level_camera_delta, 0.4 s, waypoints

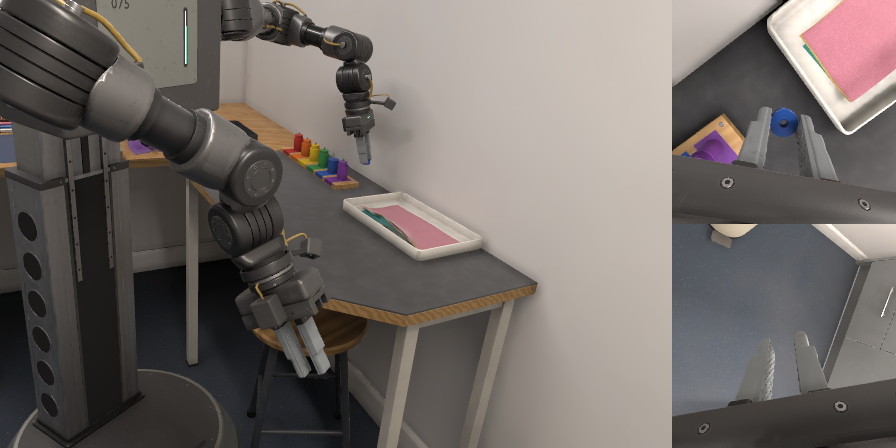R 15 473 623, 48 85 -22, 77 -53 -35, 21. L 124 445 1493, 25 96 -9, -32 0 -95, 25. Base. Camera 563, 4 40 92, 100 -10 0

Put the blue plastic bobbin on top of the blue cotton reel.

R500500500 L434501626501497500490 B500500500
